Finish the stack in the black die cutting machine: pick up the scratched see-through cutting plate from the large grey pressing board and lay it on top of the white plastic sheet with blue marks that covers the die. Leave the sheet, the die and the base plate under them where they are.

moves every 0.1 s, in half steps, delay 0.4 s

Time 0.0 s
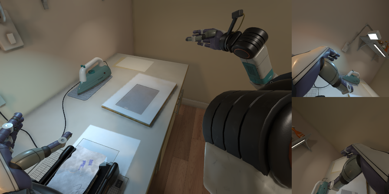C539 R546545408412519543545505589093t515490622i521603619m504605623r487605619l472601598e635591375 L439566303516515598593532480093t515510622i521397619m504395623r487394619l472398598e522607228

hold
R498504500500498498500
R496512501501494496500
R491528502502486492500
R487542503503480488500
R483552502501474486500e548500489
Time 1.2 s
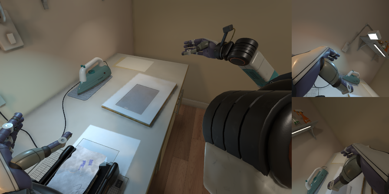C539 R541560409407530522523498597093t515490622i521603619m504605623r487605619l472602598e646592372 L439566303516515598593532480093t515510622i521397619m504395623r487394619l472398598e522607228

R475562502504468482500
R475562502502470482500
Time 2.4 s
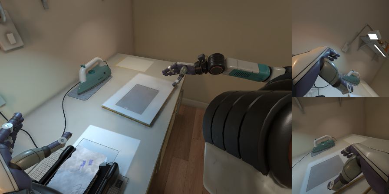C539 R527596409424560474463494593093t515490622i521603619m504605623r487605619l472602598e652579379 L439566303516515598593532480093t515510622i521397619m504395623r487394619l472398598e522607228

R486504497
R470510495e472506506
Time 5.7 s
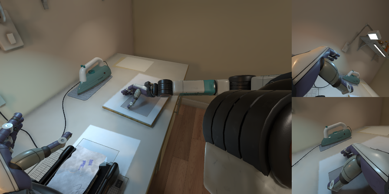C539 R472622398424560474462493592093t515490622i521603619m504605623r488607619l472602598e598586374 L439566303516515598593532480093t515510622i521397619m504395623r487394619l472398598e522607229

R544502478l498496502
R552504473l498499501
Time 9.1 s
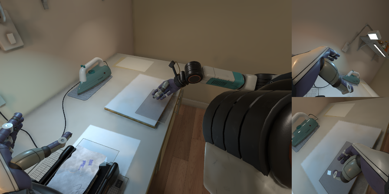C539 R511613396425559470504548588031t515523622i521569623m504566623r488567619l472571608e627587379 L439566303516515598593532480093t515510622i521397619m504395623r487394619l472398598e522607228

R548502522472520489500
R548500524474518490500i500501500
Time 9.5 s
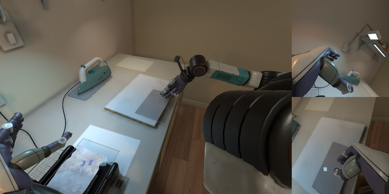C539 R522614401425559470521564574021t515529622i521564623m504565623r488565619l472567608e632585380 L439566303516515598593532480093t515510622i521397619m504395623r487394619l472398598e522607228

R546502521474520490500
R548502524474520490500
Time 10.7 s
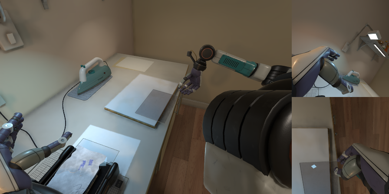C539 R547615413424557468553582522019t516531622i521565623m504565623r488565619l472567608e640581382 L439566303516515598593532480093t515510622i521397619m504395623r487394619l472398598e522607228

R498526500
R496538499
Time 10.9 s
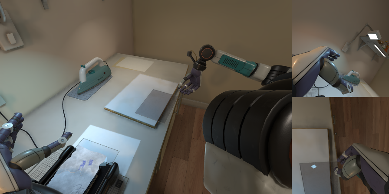C539 R547615413424557468553582521019t516531622i521565623m504565623r488565619l472567608e640581382 L439566303516515598593532480093t515510622i521397619m504395623r487394619l472398598e522607228

R494542499
R487534495
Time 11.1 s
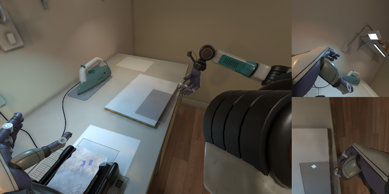C539 R547616413424557468553582521019t516531622i521565623m504565623r488565619l472567608e640581382 L439566303516515598593532480093t515510622i521397619m504395623r487394619l472398598e522607228

R481520491
R478508491
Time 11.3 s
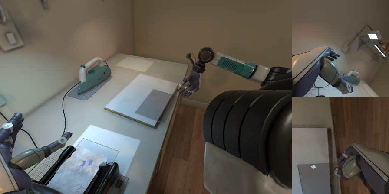C539 R546620413424557468553582521019t516531622i521565623m504565623r488565619l472567608e639582381 L439566303516515598593532480093t515510622i521397619m504395623r487394619l472398598e522607228

R478502491
R480500491
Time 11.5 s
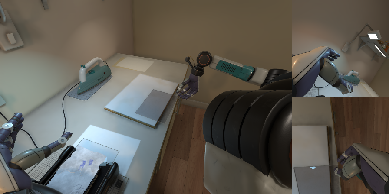C539 R545624412424557468553582521019t516531622i521565623m504565623r488565619l472567608e639584380 L439566303516515598593532480093t515510622i521397619m504395623r487394619l472398598e522607228

R481502491
hold
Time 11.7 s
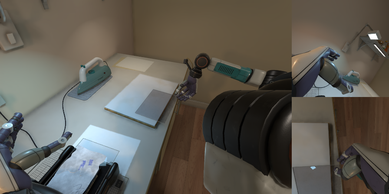C539 R543626411424557468553582521019t516531622i521565623m504565623r488565619l472567608e637585379 L439566303516515598593532480093t515510622i521397619m504395623r487394619l472398598e522607228

hold
R498500500
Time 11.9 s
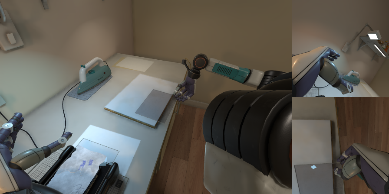C539 R540626410424557468553582521019t516531622i521564623m504565623r488565619l472567608e635585380 L439566303516515598593532480093t515510622i521397619m504395623r487394619l472398598e522607228

Ri500502500
Rt499502500i500499500m500499501r500498500l500498500
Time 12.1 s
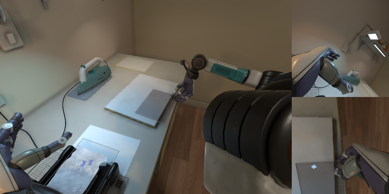C539 R539626410424557468553582521018t516531622i521564623m504564623r488565619l472567608e633586380 L439566303516515598593532480093t515510622i521397619m504395623r487394619l472398598e522607228

Rt499506499i500495499m500496500r500495500l500495500
Rt500506500m500495500r500495500l500495500
Rt500505500i500501500m500494500r500495500l500494500
Rt500504500m500495500r500495500l500494500
Rt500504500m500495500r500495500l500494499
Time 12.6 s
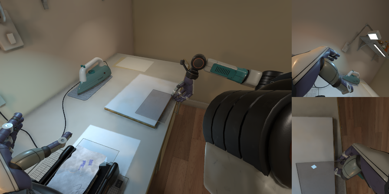C539 R539626410424557468553582521018t515531622i521564623m504564623r488565619l472566608e633586380 L439566303516515598593532480093t515510622i521397619m504395623r487394619l472398598e522607228

Rt500505500m500500499r500495500l500495499
Rt501509496i500496499m500497498r500498500l500499500
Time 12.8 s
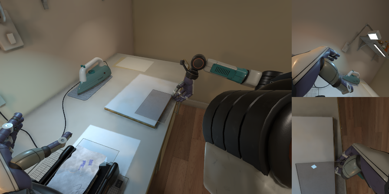C539 R538627410424557468553582521011t515535622i521561622m504560623r488561619l472563608e633586380 L439566303516515598593532480093t515510622i521397619m504395623r487394619l472398598e522607228

Rt503520490i499490498m500493497r500497499l500502500
Rt504528483i499485495m501488495
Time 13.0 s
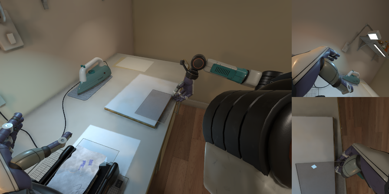C539 R538627410424557468553582521008t515537622i521562623m504558623r488558620l472559608e633586380 L439566303516515598593532480093t515510622i521397619m504395623r487394619l472398598e522607228

Rt504526485r501496498l500501500
R502496500500500502500t504526486i500487496m501489495r501493497l500499500
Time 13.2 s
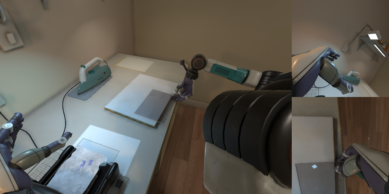C539 R538626410424557468553582521007t515538623i521563623m504557624r487556620l472555607e633586379 L439566303516515598593532480093t515510622i521397619m504395623r487394619l472398598e522607228

R502494500498500508500
R502492500494500515500r501495498e519504496
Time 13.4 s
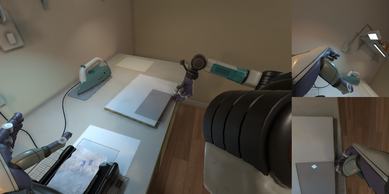C539 R538626410424557468553582521004t515541621i521560622m504557623r487556620l472556607e633586379 L439566303516515598593532480093t515510622i521397619m504395623r487394619l472398598e522607228

R502488500492498523500t503526485
R504484501491498529500
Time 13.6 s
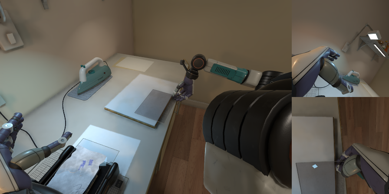C539 R538626410424557468552582522001t515542621i520559622m505556623r487555620l473557607e633586379 L439566303516515598593532480093t515510622i521397619m504395623r487394619l472398598e522607228

R504482499489498530500
R502482500489498530500
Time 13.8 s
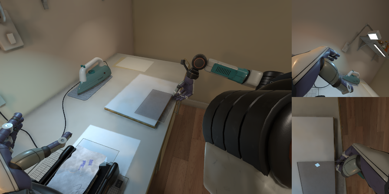C539 R538626410422554468550584521000t516541621i521558622m505555623r487554619l473556607e634586379 L439566303516515598593532480093t515510622i521397619m504395623r487394619l472398598e522607228

R500482500488498532500t502527486m500490496r500498499l500498500
R502480500490498533500
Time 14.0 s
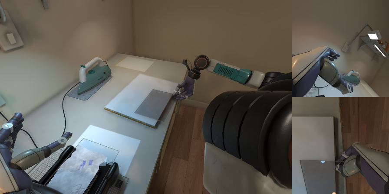C539 R538624410418546466542589519000t516542621i521557622m505554622r488553619l473556607e637587378 L439566303516515598593532480093t515510622i521397619m504395623r487394619l472398598e522607228

R502480500490498533500i499489496
R502482500488498534500
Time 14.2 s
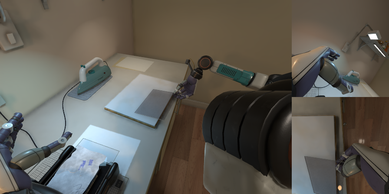C539 R539622409414534463531594515000t516542621i521556621m505554622r488552618l473556607e640589376 L439566303516515598593532480093t515510622i521397619m504395623r487394619l472398598e522607228

R500482500488498534500
R500482500490498533500
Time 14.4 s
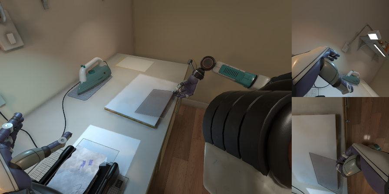C539 R538619409410522461519598511000t516543620i521556621m504554622r488551618l473555607e641591374 L439566303516515598593532480093t515510622i521397619m504395623r487394619l472398598e522607228

R498482500490500533500
R498484500489500528500t502528484r500501500
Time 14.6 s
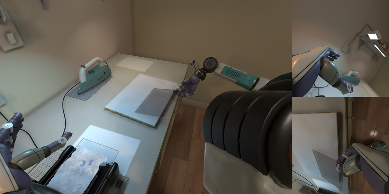C539 R539617410409509460507599508000t516543621i521557622m504553623r488551618l473554607e643594372 L439566303516515598593532480093t515510622i521397619m504395623r487394619l472398598e522607228

R500486500492498525500
R500490498493498519500
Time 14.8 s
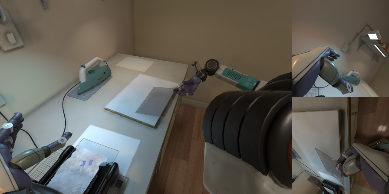C539 R539614410409495459493600503000t516542622i521556621m504553622r488550617l473554607e643596369 L439566303516515598593532480093t515510622i521397619m504395623r487394619l472398598e522607228

R499492498495500511500
R500496500499500506500
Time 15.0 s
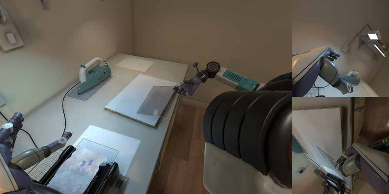C539 R539612410410483459481598500000t516542622i521556621m504553622r488550617l473554607e642599367 L439566303516515598593532480093t515510622i521397619m504395623r487394619l472398598e522607228

R500498500499500504500
hold
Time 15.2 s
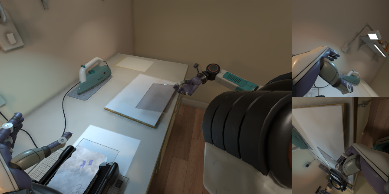C539 R539610410413473460472596497000t516542622i521556621m504553622r488551617l473554607e641601366 L439566303516515598593532480093t515510622i521397619m504395623r487394619l472398598e522607228

hold
R489496487t501529483
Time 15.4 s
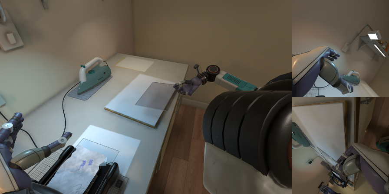C539 R539609410414469460468595495000t516542622i521556621m504553622r488551617l473554607e640601365 L439566303516515598593532480093t515510622i521397619m504395623r487394619l472398598e522607228

R476496474
R459496455501498502500
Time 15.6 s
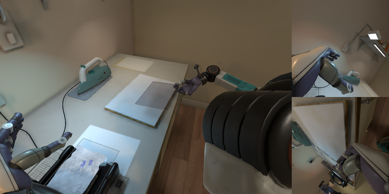C539 R539609410414467460467594495000t516542622i521556621m504553622r488551617l473554607e640602365 L439566303516515598593532480093t515510622i521397619m504395623r487394619l472398598e522607228

R443494439503496503500
R433494428503498503500
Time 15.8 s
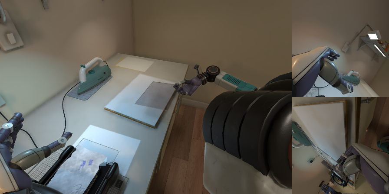C539 R539609410414467460467594495000t516542622i521556621m504553622r488551617l473554607e640602365 L439566303516515598593532480093t515510622i521397619m504395623r487394619l472398598e522607228

R429492425503498505500e478516482
R430492424503498505500e473514485
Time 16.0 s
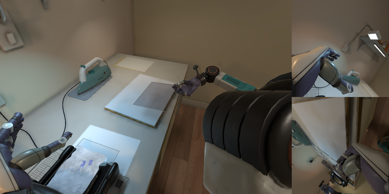C539 R536609407414467460467594495000t516542622i521556621m504553622r488551617l473554607e639603364 L439566303516515598593532480093t515510622i521397619m504395623r487394619l472398598e522607228

R428492423503498503500e465516481
R428492423503498503500
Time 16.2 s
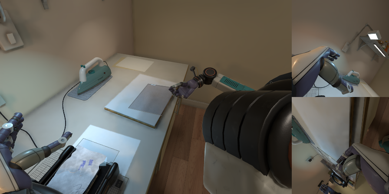C539 R530608400415467458466594496000t516542622i521556621m504553622r488551617l473554607e637605362 L439566303516515598593532480093t515510622i521397619m504395623r487394619l472398598e522607228

R428492425503498503500
R430492424503498503500
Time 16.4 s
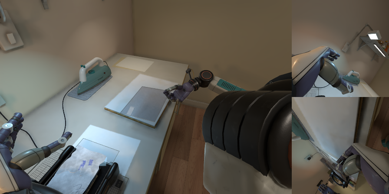C539 R522608392416467457465593497000t516542622i521556621m504553622r488551617l473554607e634606360 L439566303516515598593532480093t515510622i521397619m504395623r487394619l472398598e522607228

R430492424503498505500t500529483i500490497
R428492423503498505500
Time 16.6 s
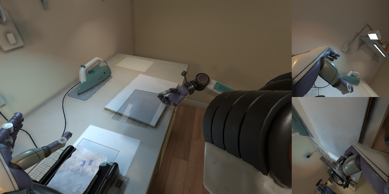C539 R513607383417467456464593498000t516542622i521556621m504553622r488551617l473554607e631608358 L439566303516515598593532480093t515510622i521397619m504395623r487394619l472398598e522607228

R428494423503496503500
R431494426503498503500
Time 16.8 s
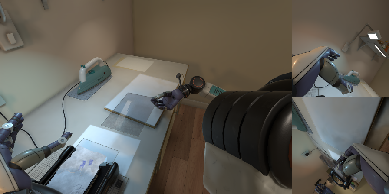C539 R505606375417466455463593499000t516542622i520556621m504553622r488551617l473554607e626610356 L439566303516515598593532480093t515510622i521397619m504395623r487394619l472398598e522607228

R439496430503498503500
R451504437
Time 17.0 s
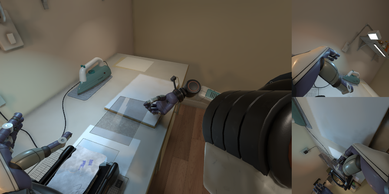C539 R497605366418466454461592500000t516542622i521556621m504553622r488551617l473554607e620611354 L439566303516515598593532480093t515510622i521397619m504395623r487394619l472398598e522607228

R466514445502500500500e478498491
R477522449505500497500e490494506
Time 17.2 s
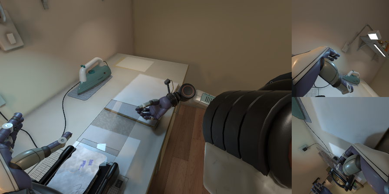C539 R489605358419466452460592501000t516542622i521556621m504553622r488551617l473554607e614612351 L439566303516515598593532480093t515510622i521397619m504395623r487394619l472398598e522607228

R486524457506500493500e491496504
R490520473507500487500e492490515
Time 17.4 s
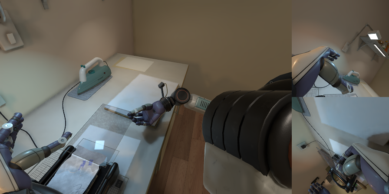C539 R482604350420465451459591502000t516542622i521555621m504553622r488551617l473554607e608612348 L439566303516515598593532480093t515510622i521397619m504395623r487394619l472398598e522607228

R495514486509500481500e490478533
R499510494509500478500e488476534
